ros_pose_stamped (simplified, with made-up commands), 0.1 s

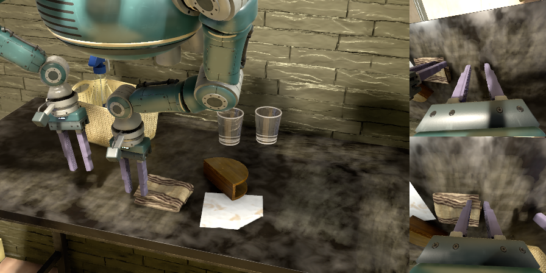R 79 93 35, 12 4 -99, -37 93 -1, 28. L 19 216 73, 7 -16 -99, -41 89 -17, 32. Camera -572 -690 682, 67 59 -45, 67 -74 1
right_pose: {position: {x: 0.0789, y: 0.0930, z: 0.0352}, orientation: {x: -0.186, y: 0.981, z: 0.008, w: 0.061}}
right_gripper: {position: 0.0277}
left_pose: {position: {x: 0.0194, y: 0.2162, z: 0.0735}, orientation: {x: -0.215, y: 0.973, z: -0.084, w: 0.019}}
left_gripper: {position: 0.0320}

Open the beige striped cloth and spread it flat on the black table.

right_pose: {position: {x: 0.0789, y: 0.0930, z: 0.0252}, orientation: {x: -0.187, y: 0.980, z: 0.009, w: 0.061}}
